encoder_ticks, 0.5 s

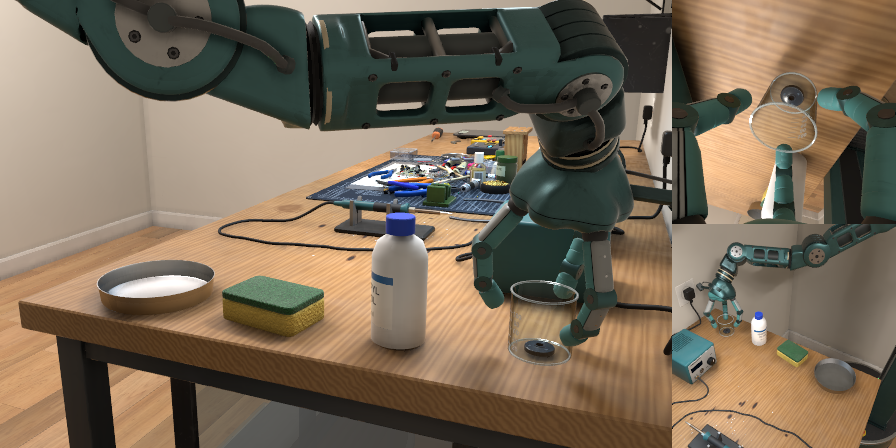R joints -32 49 43 39 -63 137, 533 395 52, -14 18 -97, -35 -93 -12, 69, tips 0 -42 152, 38 22 152, -38 22 152. Torso joints 605. Camera 574 -190 270, -38 89 -25, 92 39 0
1683,2606,2541,2492,1335,3611,69,0,-42,152,38,22,152,-38,22,152,605

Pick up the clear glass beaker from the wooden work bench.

1683,2607,2523,2497,1349,3599,54,0,-34,152,30,18,152,-30,18,152,605
